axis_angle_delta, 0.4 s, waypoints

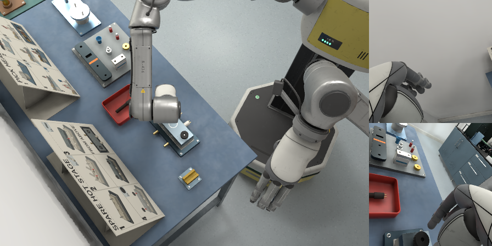R 485 -439 95, 0 0 -100, -86 -51 0, 20, tips 14 25 133, 16 76 135, 7 48 70, -11 45 64. L 673 -54 492, 0 0 -100, -100 0 0, 104, tips 9 10 133, 25 -112 135, 7 -113 135, -11 -113 131. Camera 968 -124 1280, -36 -17 -92, -48 88 3

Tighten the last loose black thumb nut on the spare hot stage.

right position: 0.6 1.6 1.1; rotation: -0.01 0.00 1.00 23.1; gripper: 2.4; thumb: -0.1 -0.2 0.1; index: 0.0 0.3 0.1; middle: 0.0 -0.1 1.0; ring: 0.0 -0.2 0.7
left position: 0.0 0.0 0.0; rotation: -0.70 -0.71 -0.02 0.1
